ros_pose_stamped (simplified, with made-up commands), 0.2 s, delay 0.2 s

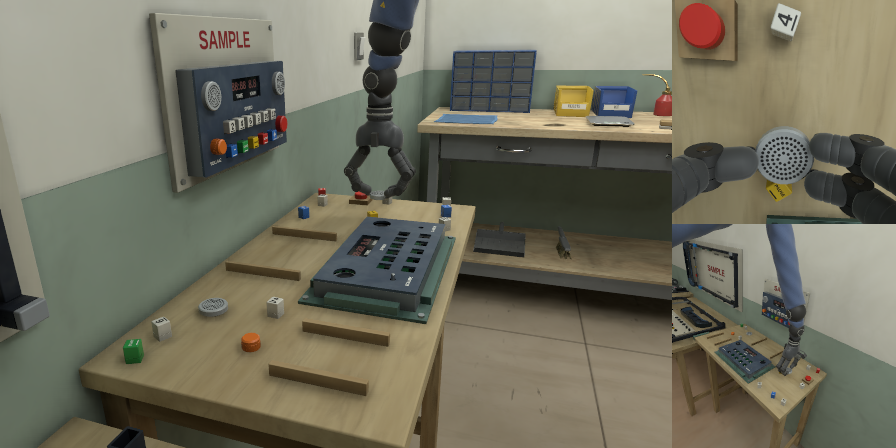R -2 -895 55, 1 1 -100, -25 97 1, 35, tips 0 -30 160, 15 27 160, -15 27 160. Base. Camera 1023 -329 404, -78 -53 -34, -55 83 -2
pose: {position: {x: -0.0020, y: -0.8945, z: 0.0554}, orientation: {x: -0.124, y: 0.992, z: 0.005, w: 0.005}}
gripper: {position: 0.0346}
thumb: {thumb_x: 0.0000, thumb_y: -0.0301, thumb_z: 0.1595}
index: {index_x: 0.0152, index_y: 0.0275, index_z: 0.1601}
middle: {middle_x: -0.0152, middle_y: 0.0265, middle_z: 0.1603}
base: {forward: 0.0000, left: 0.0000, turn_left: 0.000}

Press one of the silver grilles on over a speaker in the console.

pose: {position: {x: 0.0885, y: -0.8423, z: 0.0709}, orientation: {x: -0.124, y: 0.992, z: 0.008, w: 0.005}}
gripper: {position: 0.0200}
thumb: {thumb_x: 0.0000, thumb_y: -0.0111, thumb_z: 0.1497}
index: {index_x: 0.0152, index_y: 0.0119, index_z: 0.1531}
middle: {middle_x: -0.0152, middle_y: 0.0109, middle_z: 0.1533}
